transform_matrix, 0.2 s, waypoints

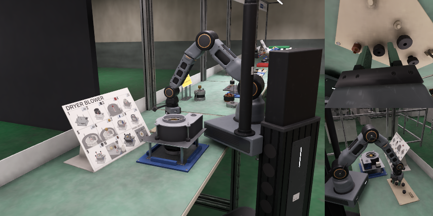R 423 221 35, 0 0 -100, 97 -23 0, 42. Base. Camera -864 1072 550, 82 -50 -26, -53 -85 -3
matrix: 0.226 0.974 0.001 0.423 0.974 -0.226 0.002 0.221 0.002 0.001 -1.000 0.035; gripper: 0.042
base: 0.000 0.000 0.000

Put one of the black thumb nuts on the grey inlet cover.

matrix: 0.227 0.974 0.002 0.423 0.974 -0.227 0.003 0.221 0.003 0.001 -1.000 0.034; gripper: 0.002
